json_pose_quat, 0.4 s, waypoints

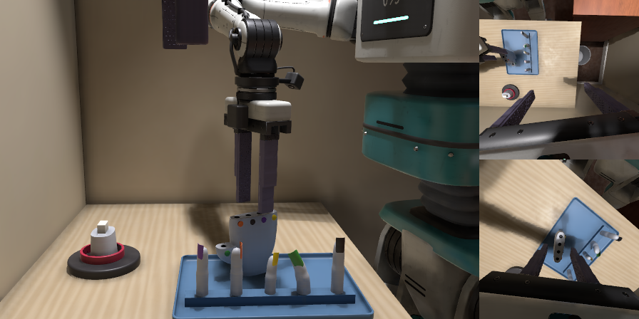R 343 -56 129, 1 0 -100, -31 95 0, 58. L 490 236 377, 0 0 -100, 0 100 0, 128. Base. Camera 538 687 351, -22 -96 -20, -98 22 1
{"right": {"position": [0.343, -0.056, 0.129], "rotation": [0.004, -0.157, 0.988, -0.002], "gripper": 0.058}, "left": {"position": [0.490, 0.236, 0.377], "rotation": [0.000, 0.001, -1.000, 0.000], "gripper": 0.128}, "base": [0.000, 0.000, 0.000]}

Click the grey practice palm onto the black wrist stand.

{"right": {"position": [0.343, -0.056, 0.063], "rotation": [0.003, -0.158, 0.987, -0.001]}}
